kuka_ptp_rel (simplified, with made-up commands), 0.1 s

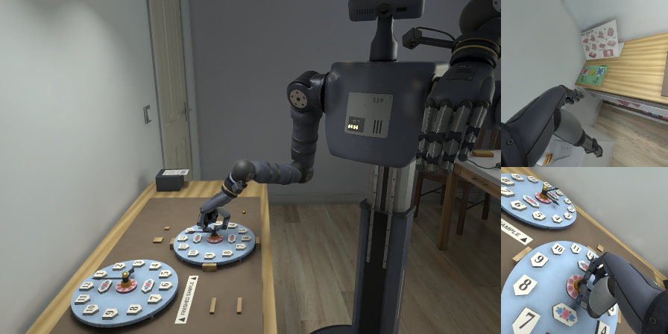R joints -21 13 12 127 -6 -80 46, 361 -369 64, 4 6 -100, 67 -74 -2, 3, tips 18 34 105, 18 59 107, 6 45 63, -10 43 56, -22 42 51. L joints 89 64 -55 122 76 -98 52, 471 271 456, 0 0 -100, -100 0 0, 96, tips 15 12 123, 21 -106 124, 4 -106 125, -13 -107 122, -28 -104 102. Torso joints 808. Base. Camera 1041 403 607, -71 -64 -30, -66 75 -2

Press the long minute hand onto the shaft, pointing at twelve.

R: PTP_REL {A1 -0.08, A2 -0.09, A3 -0.07, A4 -0.27, A5 -0.13, A6 0.37, A7 0.07}
R: GRIP(0.0)
